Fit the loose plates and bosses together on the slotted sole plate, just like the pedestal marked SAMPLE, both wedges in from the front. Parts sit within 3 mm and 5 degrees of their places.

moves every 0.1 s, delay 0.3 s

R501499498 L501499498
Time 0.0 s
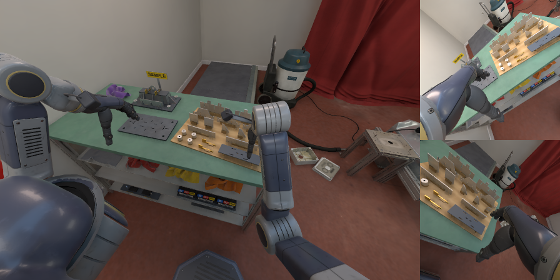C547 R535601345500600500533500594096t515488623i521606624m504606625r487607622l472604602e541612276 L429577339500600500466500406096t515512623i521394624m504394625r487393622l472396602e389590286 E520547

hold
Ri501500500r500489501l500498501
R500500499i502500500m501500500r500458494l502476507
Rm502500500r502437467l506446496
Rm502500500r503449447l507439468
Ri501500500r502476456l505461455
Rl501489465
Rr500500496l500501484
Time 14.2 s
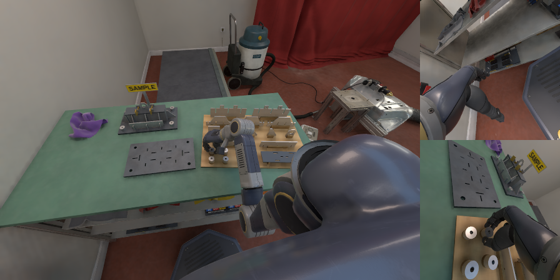C552 R498649355500600500414500551020t515526625i524563626m506560626r490540566l478539560e532630276 L429742215500600500547500412096t515512623i521394624m504394625r487393622l472396602e447617177 E472552

Rt501515496i499492498m500495497r500500497
Rl501500497
Rr500500497l501500497
Ri498492498r500500497
Rr500500497l501500498
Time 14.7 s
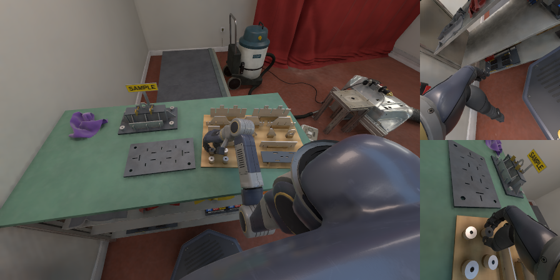C552 R498649355500600500414500551017t515528624i524562626m506560625r490540564l479539558e532630276 L429742215500600500547500412096t515512623i521394624m504394625r487393622l472396602e447617177 E472552

Rr500500497l500500498
R501498500
R501487500t502513497i499492497r500501497l500500498
R498475500
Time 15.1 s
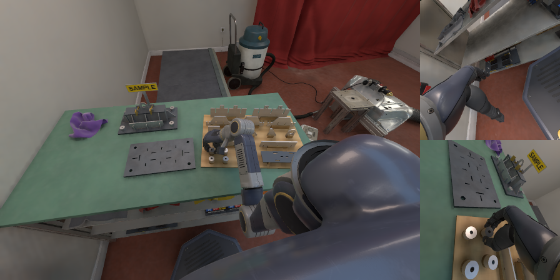C552 R498649355500600500414500551017t515528624i524561626m506560625r490540561l479539555e532630276 L429742215500600500547500412096t515512623i521394624m504394625r487393622l472396602e447617177 E472552

R488469500500501500500l500501498
R476470501500502500500r499501499
R465482502500504500500t502515496i498491497m500494497
R456494503500505500500t503516496i498490497m500493497r500501499l500501499
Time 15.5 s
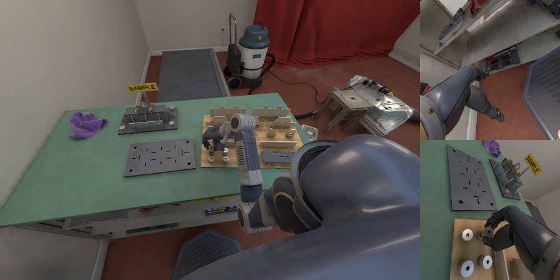C552 R497642355500600500414500552017t515528624i524561626m506560625r491540558l479539553e531630279 L429742215500600500547500412096t515512623i521394624m504394625r487393622l472396602e446617177 E472552

R452501504500505500500t503518495m500492497r500501499
R452503503500506500500l500501499
R453503503501506500500r500502499
R453503503501505501500l500501500
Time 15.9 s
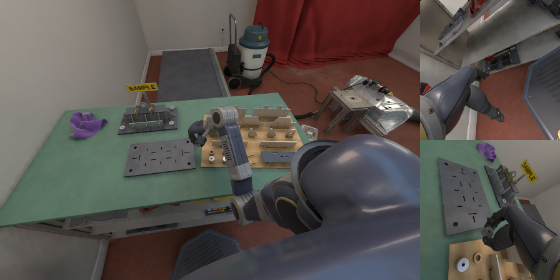C552 R480636356500600499418501557017t515528624i524561626m506560625r490541557l478541551e527628285 L429742215500600500547500412096t515512623i521394624m504394625r487393622l472396602e447617177 E472552

R452503503501505501500
R452504503501506500500
R453504503500506500500
R453503503500505501500
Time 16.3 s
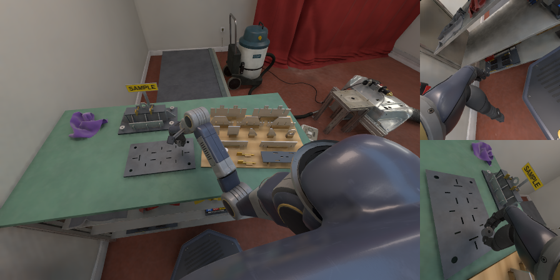C552 R455638358500600500423501564017t515529624i524561626m507560625r490543556l478542551e518625291 L429742215500600500547500412096t515512623i521394624m504394625r487393622l472396602e447617177 E472552

R453503503501505501500
R453503503501506501500
R453503504501506501500
R454503504501506501500
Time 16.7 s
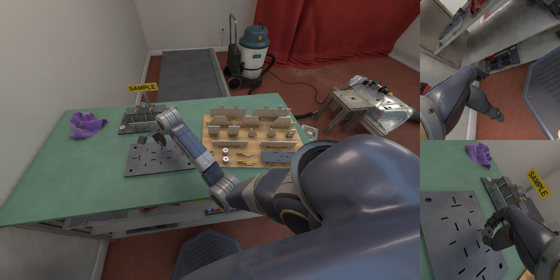C552 R434640360501600499429501571017t515529624i524561626m507560625r490543556l478542551e507619296 L430742215500600500547500412096t515512623i521394624m504394625r487393622l472396602e447617176 E472552

R455504503500505500500
R459506503500505500500
R469509503501504501500
R479512502501502501500
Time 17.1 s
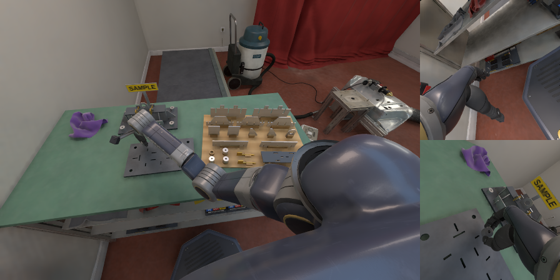C552 R413642361501600499435501576017t515529624i524561626m507560625r490543556l478542551e494608300 L430742215500600500547500412096t515512623i521394624m504394625r487393622l472396602e447617176 E472552

R491508501500501501500
R499502500
hold
hold
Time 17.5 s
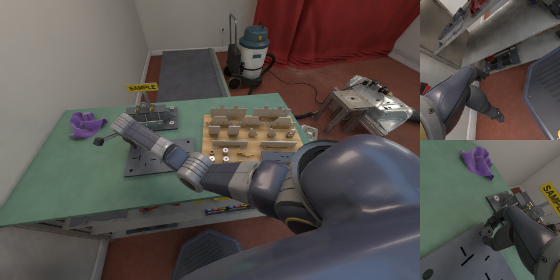C552 R402646362501600500438501579017t515529624i524561626m507560625r490543556l478542551e487600302 L430742215500600500547500412096t515512623i521394624m504394625r487393622l472396602e447617176 E472552

hold
R502500500500500502500
R502501500500500503500
R502503500
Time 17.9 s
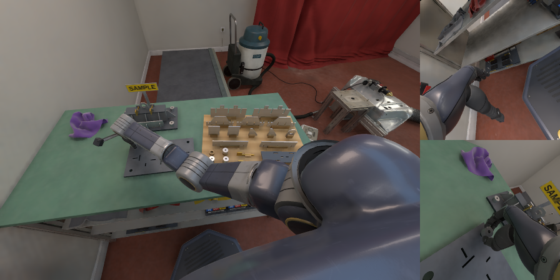C552 R402646362500600500439500579017t515529624i524561626m507560625r490543556l478542551e486600302 L430742215500600500547500412096t515512623i521394624m504394625r487393622l472396602e447617176 E472552

R501504500
R501505499
R501504499
R502504499
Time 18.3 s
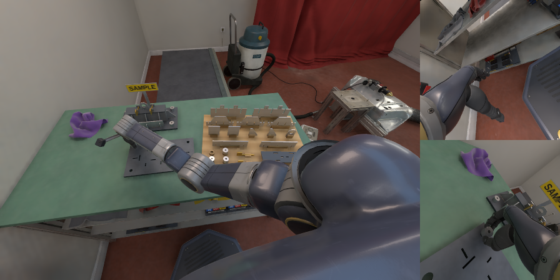C552 R402648362498600500439499579017t515529624i524561626m507560625r490543556l478542551e487601302 L430742215500600500547500412096t515512623i521394624m504394625r487393622l472396602e447617176 E472552

R502505499
R501506500
R501504500
hold
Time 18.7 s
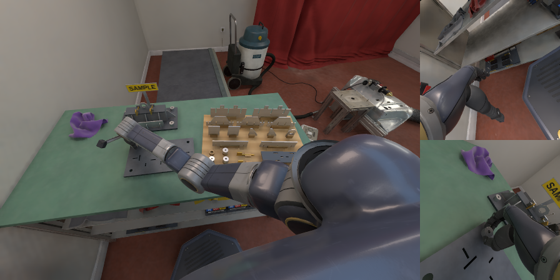C552 R402650362498600500439499579017t515528624i524561626m507560625r490543556l478542551e488601302 L430742215500600500547500412096t515512623i521394624m504394625r487393622l472396602e447617177 E472552

hold
Rt501510497i499494498m499496498
Rt500501500i500499500m500499500
Rt500499500i500501500m500501500
Rt500498500i500503500m501503500
Rt500497500i500504500m500504500
Rt500493500i500509500m500510500r500499502l500499501
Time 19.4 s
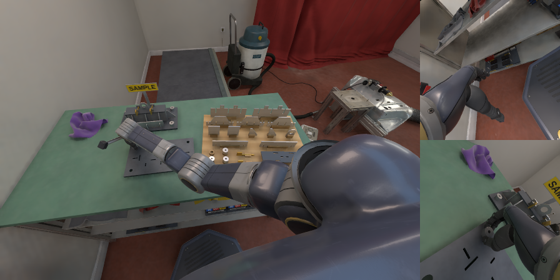C552 R402651363497600500439499579019t515527625i524562626m506560625r490543556l478542551e488601302 L430742215500600500547500412096t515512623i521394624m504394625r487393622l472396602e447617177 E472552

Rt500492500r500498504l501498503
Rt500492500i500505499r500496505l501498506
Rt500494500r500498506l500500504
Rr500500504l500499502
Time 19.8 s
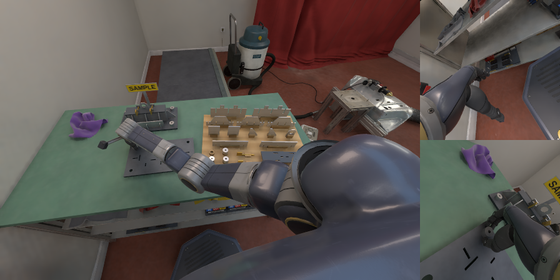C552 R402651363497600500439499579032t515523624i524570626m507569625r490542558l478541552e488601302 L430742215500600500547500412096t515512623i521394624m504394625r487393622l472396602e447617177 E472552

R502492499r500501503l500500502
R504474499t500502500m500499500r500500503l501499503
R511463500t500510499i499497500m500497499r500500501l501500502
R527467498500498500500t500503500i500499500m499500500r500500502l501500502
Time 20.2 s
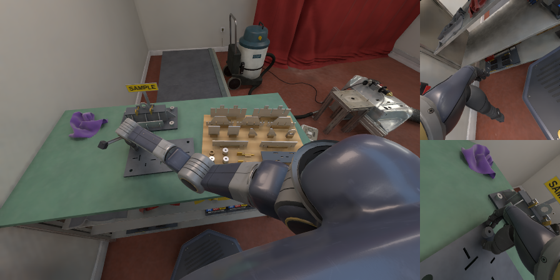C552 R402650362498600499439499579038t515517624i524571625m507571625r490541563l478540557e488602302 L430742215500600500547500412096t515512623i521394624m504394625r487393622l472396602e447617177 E472552

R540478497500496500500t500504500i500498500m500499500r500500501l500500501
R547491497500495500500t500499500i500501500m500502500e525526490
R550499497500495499500
R551501497500495499500t500499500
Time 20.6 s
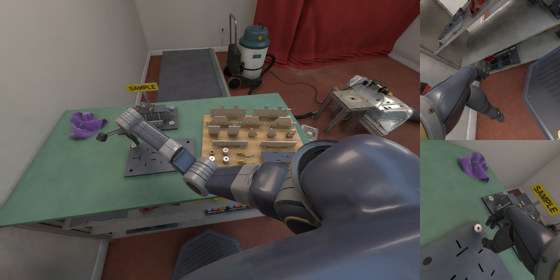C552 R413637362497600500437498577032t515523624i524570625m506569625r490540566l479539559e494608300 L430742215500600500547500412096t515512623i521394624m504394625r487393622l472396602e447617177 E472552

R550501496499495499500
R550501496499495499500
R551501496500495499500
R551502497500495499500
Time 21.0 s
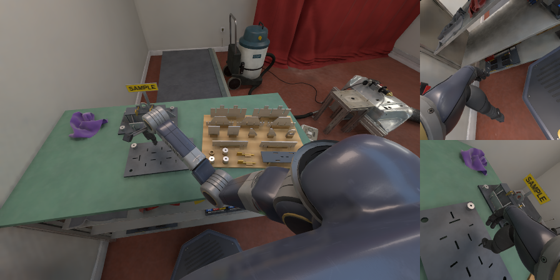C552 R434637360498600500431499572033t515523624i523571625m506571625r490540566l479539560e506619295 L430742215500600500547500412096t515512623i521394624m504394625r487393622l472396602e447617177 E472552

R550502497500495500500
R550502496500495500500
R550501496499495499500
R550501496499495499500
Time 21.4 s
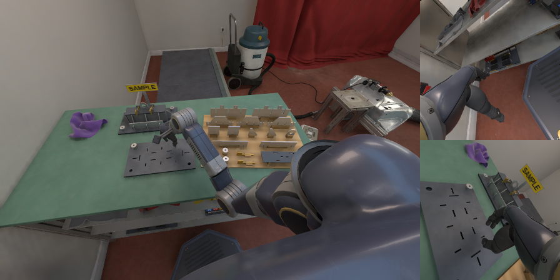C552 R456638359498600500425499567033t515523624i523571625m506571625r490540566l479539560e518625289 L430742215500600500547500412096t515512623i521394624m504394625r487393622l472396602e447617177 E472552

R550501496500495499500
R549501496500495499500
R549502496500496499500
R550502496500496500500
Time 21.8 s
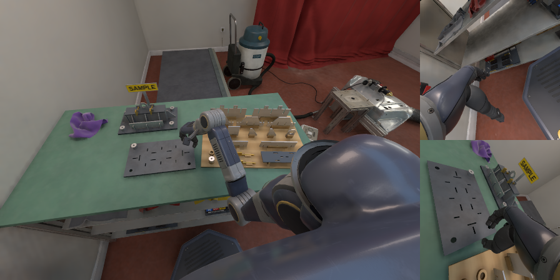C552 R478638357499600500421499561033t515523624i523571625m506571625r490540566l479539560e526628284 L429742215500600500547500412096t515512623i521394624m504394625r487393622l472396602e447617177 E472552

R549502496499495500500
R546502496499495499500
R540505497500496499500
R530511498
